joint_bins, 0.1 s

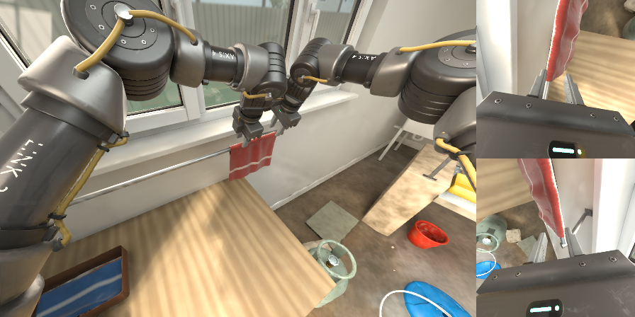R joints 118 11 -116 65 -60 19 29, 719 -117 432, 39 17 -91, 76 49 42, 36. L joints 126 -12 -122 70 -71 22 110, 632 14 432, 38 16 -91, -77 -50 -41, 33. Torso joints 798. Base. Head 3 39. Camera 136 4 745, 78 4 -63, 5 -100 0

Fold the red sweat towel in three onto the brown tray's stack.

124 125 126 122 129 129 126 83 124 128 126 124 129 128 125 77 128 128 128 128 128 128
